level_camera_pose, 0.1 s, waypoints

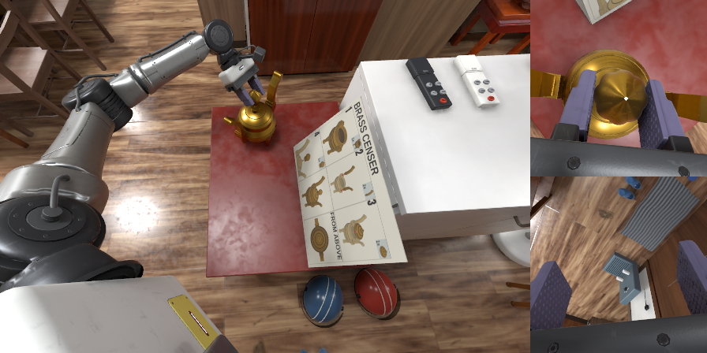R 431 275 -267, 0 100 0, 72 0 -69, 94. L -35 528 473, 52 74 -42, -62 -1 -78, 39. Base. Head 44 68. Camera 743, 0 93 38, 100 0 0
R608569183500600500572500431094 L491632368552574458438499422039 B500500500 E500500

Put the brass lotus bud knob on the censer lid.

L491633368552575458437500422030
